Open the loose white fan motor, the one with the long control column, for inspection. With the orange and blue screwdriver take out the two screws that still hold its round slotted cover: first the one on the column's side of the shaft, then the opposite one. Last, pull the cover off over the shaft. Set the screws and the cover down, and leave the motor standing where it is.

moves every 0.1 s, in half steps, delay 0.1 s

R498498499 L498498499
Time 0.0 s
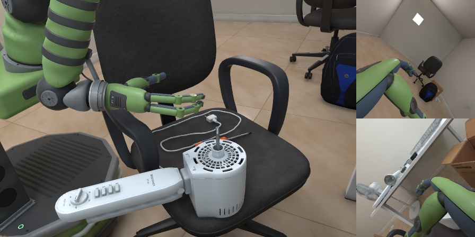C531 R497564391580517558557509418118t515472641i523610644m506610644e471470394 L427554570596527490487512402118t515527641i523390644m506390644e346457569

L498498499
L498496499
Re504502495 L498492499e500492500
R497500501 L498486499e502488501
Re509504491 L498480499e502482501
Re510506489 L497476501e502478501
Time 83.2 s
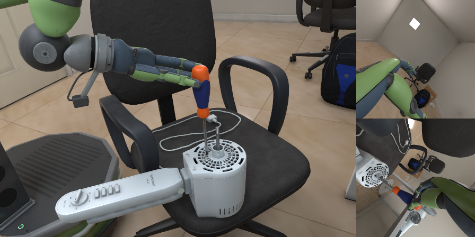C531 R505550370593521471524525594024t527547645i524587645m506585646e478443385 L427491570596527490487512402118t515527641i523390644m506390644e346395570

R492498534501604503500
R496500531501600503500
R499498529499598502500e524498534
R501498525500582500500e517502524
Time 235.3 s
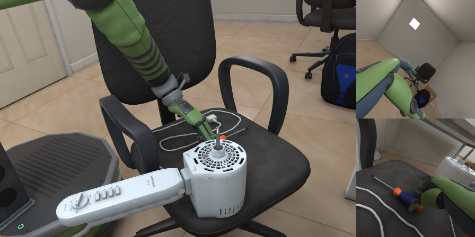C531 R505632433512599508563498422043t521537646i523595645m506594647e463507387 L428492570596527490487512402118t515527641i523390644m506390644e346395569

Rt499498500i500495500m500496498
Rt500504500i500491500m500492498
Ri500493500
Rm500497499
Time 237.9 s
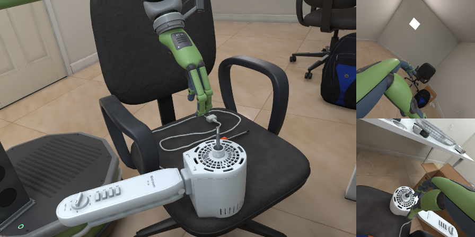C531 R504573391500599510535510407055t519525647i523595644m506595644e470427381 L428491570596527490487512402118t515527641i523390644m506390644e346395570

R517554424
R517558451
R515554469
R509536482
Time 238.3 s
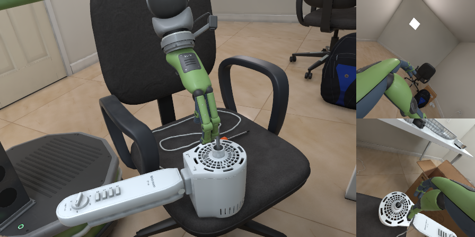C531 R506580377498599511529512405055t519525647i523595644m506595644e470432380 L428491570596527490487512402118t515527641i523390644m506390644e346395569

hold
hold
hold
hold
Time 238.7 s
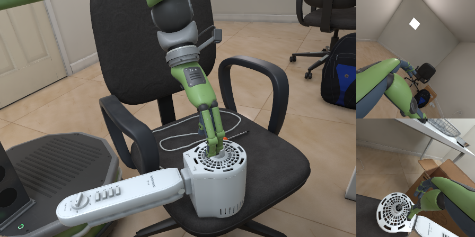C531 R508584375498599511529511405055t519525647i523595644m506595644e471436379 L428491570596527490487512402118t515527641i523390644m506390644e346395569

Rt500498500i500501500m500499500
Rt499487501i498505500m499485498
Rt498469500i495510500m499456479
Rt497455495i493513499m500444452
Rt497460493i494510499m501459450
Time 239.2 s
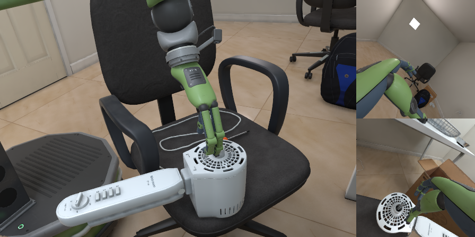C531 R508584375498599511529511405060t518513648i521600644m505575639e471437379 L428491570596527490487512402118t515527641i523390644m506390644e346395569

Rm502483466
hold
Rm501498491
Rm500500493
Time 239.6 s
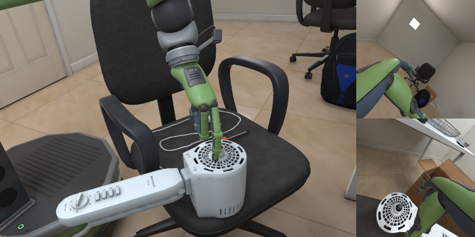C531 R508584375498599511529511405083t515474641i515610644m507534588e471437379 L428491570596527490487512402118t515527641i523390644m506390644e346395569

Rt501508503i508487502m498499508
Rt501505500i509477503m498504513
Rt501505500i509477502m498505513
Rt501505501i504477500m500507513
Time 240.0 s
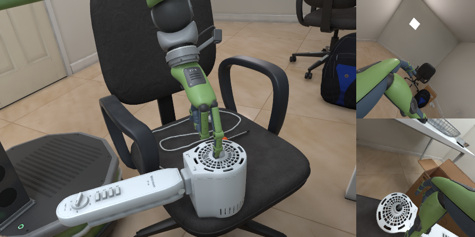C531 R508584375498599511529511405072t516478643i522598646m505533592e471437379 L428491570596527490487512402118t515527641i523390644m506390644e346395569

Rt501507503i500479499m500508513
Ri498482499m500507512
Rt501505502i498484498m501505510
Rt501506501m500503508
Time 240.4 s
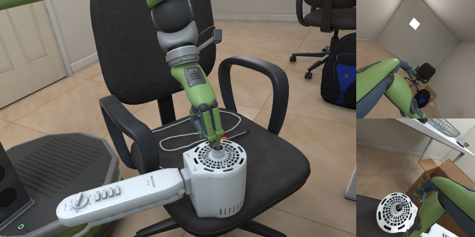C531 R508584375498599511529511405057t516484645i525570645m505543608e471437379 L428491570596527490487512402118t515527641i523390644m506390644e346395569

Rt501509501i499494499m500502507
Rt501511500m500502507
Rt502513500m500501507
Rt502516500m500502507
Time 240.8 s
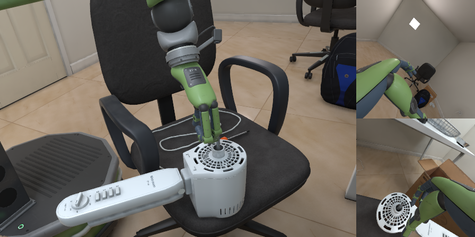C531 R508584375498599511529511405045t518493646i523560644m505546618e471437379 L428491570596527490487512402118t515527641i523390644m506390644e346395569

Rt502520501m500502507
Rt502519501m501503507
Rm501503507
R499500502m500503506
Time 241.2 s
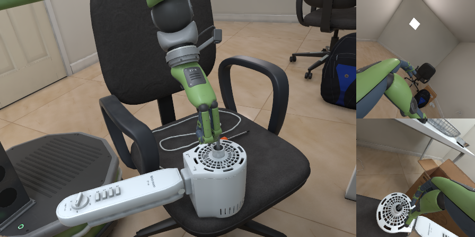C531 R508584375498599511529511405024t520515647i523559644m505549628e471437379 L428491570596527490487512402118t515527641i523390644m506390644e346395569

R500504500m500503506
R500508500m500504506
R498508499m500504506
R497508501m500504506
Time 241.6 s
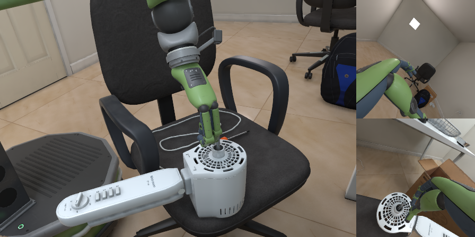C531 R508585375498599511529511405021t521521647i523559644m506553636e472437379 L428491570596527490487512402118t515527641i523390644m506390644e346395569

R497508501m500505506
R498508499e498514495
R498508499e498514495
R498508499e498512495
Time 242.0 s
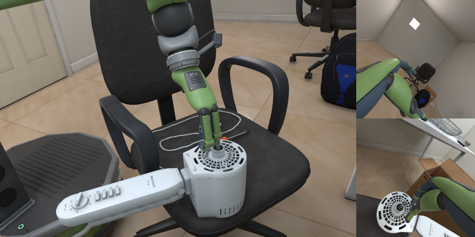C531 R508587375498599511529511405024t521521647i523559644m506559644e472439379 L428491570596527490487512402118t515527641i523390644m506390644e346395569

R498506499e501510498
R498506499e501510498
R498506499
R497506501
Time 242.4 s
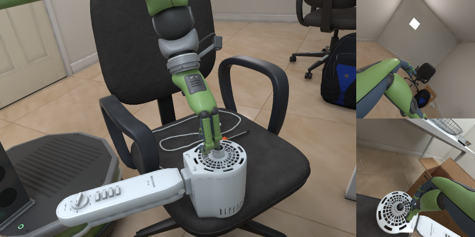C531 R508588375498599511529511405024t521521647i523559644m506560644e472440378 L428491570596527490487512402118t515527641i523390644m506390644e346395570

R497506501
R498504499
R500504500
hold
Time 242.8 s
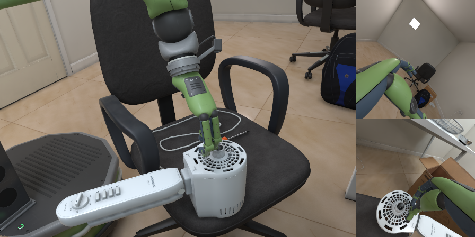C531 R507589375498599511529511405024t521521647i523559644m506560644e472442378 L428491570596527490487512402118t515527641i523390644m506390644e346395570

hold
hold
hold
R498502499t494505500i492498500m500473461
R498508499m501474437
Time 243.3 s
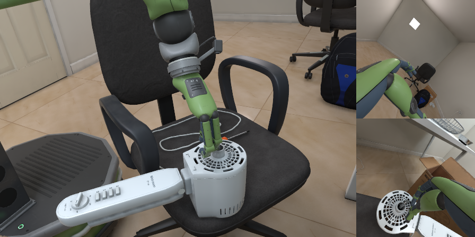C531 R508590375498599511529511405024t521521647i523559644m506560644e472442378 L428491570596527490487512402118t515527641i523390644m506390644e346395570

R498516499t495505500i494497500
R498522499t499503500i499497499
R497524501t500503500i500496499
R498524499t499500500i500499500
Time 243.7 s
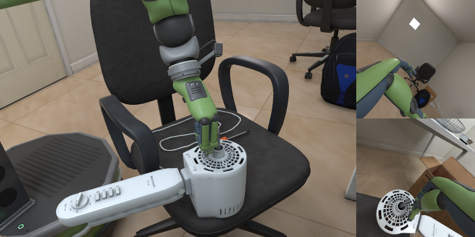C531 R508592375498599511529511405004t515526647i515556644m507534584e472444378 L428491570596527490487512402118t515527641i523390644m506390644e346395570

R498520499t499502500i500497499m500499496
R498516499t499499500i499501501m500500497
R498510499t500499499m500500498
R500506500t500499499i500501501
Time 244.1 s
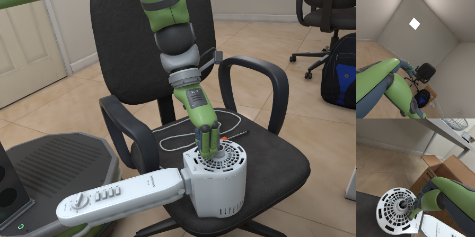C531 R508596375498599511529511405001t515528647i515554643m507533583e473448378 L428491570596527490487512402118t515527641i523390644m506390644e346395570

hold
hold
hold
R498492499e494494495
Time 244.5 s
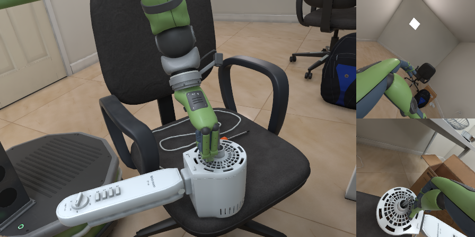C531 R508597375498599511529511405001t516528646i515555644m506534583e473449378 L428491570596527490487512402118t515527641i523390644m506390644e346395570

R498486499
R498486499
Rm500500499
R497494501
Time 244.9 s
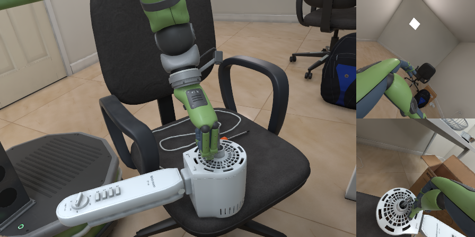C531 R508596375498599511529511405001t516528646i515555644m506534583e472448378 L427491570596527490487512402118t515527641i523390644m506390644e346395570

Rt500498499
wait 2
Rt499502499i504503500m497499507
Rm498504512
Ri504502499m499504512
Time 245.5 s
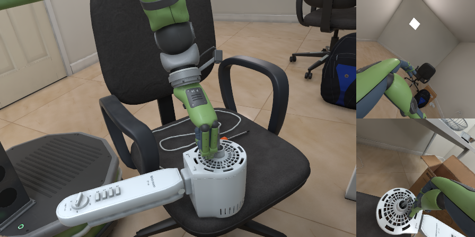C531 R508595375498599511529511405000t517530646i516556644m506534585e472447377 L428491570596527490487512402118t515527641i523390644m506390644e346395570

Ri504500500m500506512
Rt499498500i504500500m500507511
Rt499498500m501506510
Rm501504509
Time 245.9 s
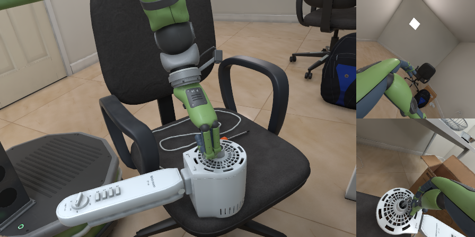C531 R508595375498599511529511405000t516534646i521558644m504538599e472447377 L428491570596527490487512402118t515527641i523390644m506390644e346395570

Rm500502507
Rm500501506
Rm500501506
Rm500501506
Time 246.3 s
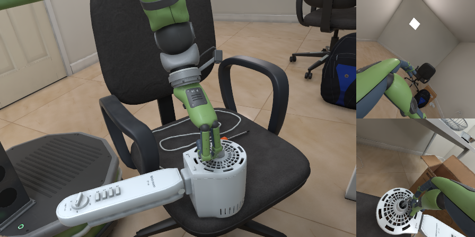C531 R508595375498599511529511405003t516533646i523558644m505544611e472447377 L428491570596527490487512402118t515527641i523390644m506390644e346395570

Rm500501506
Rm500501506
Rm500502506
Rm500502506
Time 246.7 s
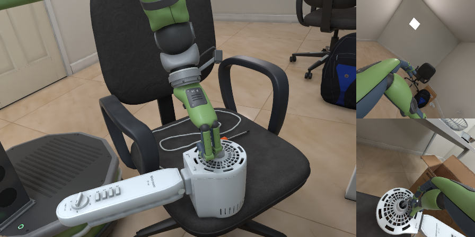C531 R508595375498599511529511405003t516533646i523558644m505544618e472447377 L428491570596527490487512402118t515527641i523390644m506390644e346395570

R499498502m500502506
Rm500502506
R499500502m501502506
R497502501m501503506
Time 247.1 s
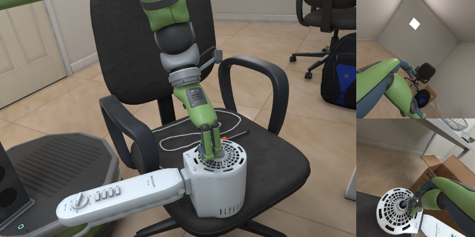C531 R508595375498599511529511405005t516533646i523558644m505547626e472447378 L428491570596527490487512402118t515527641i523390644m506390644e346395570

R497506501m500503506
R498508499m500503506
R498508499m500503505
R498506499m500504505
